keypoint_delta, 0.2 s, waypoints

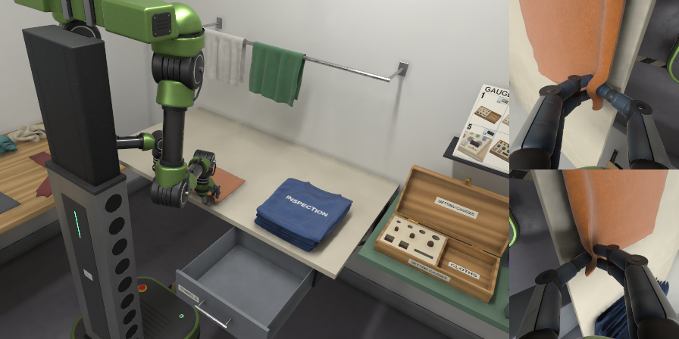R -96 1023 1368, 32 82 48, 45 -57 68, 2, tips 0 -12 144, 12 7 145, -12 8 145. L -292 1023 1496, 31 82 48, -45 57 -68, 1, tips 0 11 144, 12 -8 145, -12 -7 145. Base. Camera 1854, 4 53 84, 100 -8 0

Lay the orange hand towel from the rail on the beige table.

R499500497501498502497504496t500512495i500490496m500490496 L499500498501499502497505496t500488495i500510496m500509496 B500500500
